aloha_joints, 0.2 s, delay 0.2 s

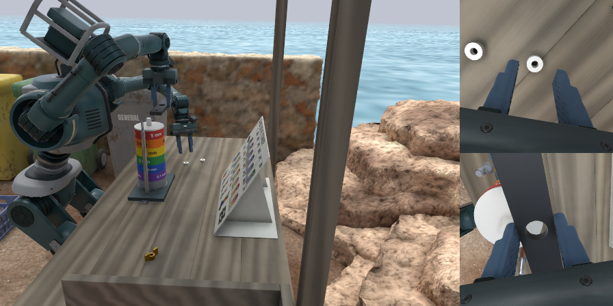R joints 131 13 -96 95 -50 91 -11, 349 14 325, 1 -1 -100, 100 1 1, 37. L joints 94 68 -104 124 -93 66 -4, 390 229 69, 12 -23 -97, -86 -51 1, 38. Torso joints 301. Base. Camera 645 -1167 613, -4 93 -37, 100 5 2
[1.638, 1.193, -1.813, 2.167, -1.624, 1.148, -0.067, 0.34, 2.294, 0.222, -1.680, 1.659, -0.872, 1.582, -0.186, 0.34, 0.301, 0.000, 0.000, 0.000]

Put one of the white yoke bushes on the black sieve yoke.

[1.639, 1.193, -1.813, 2.170, -1.625, 1.148, -0.064, 0.34, 2.301, 0.193, -1.669, 1.639, -0.860, 1.583, -0.164, 0.25, 0.301, 0.000, 0.000, 0.000]
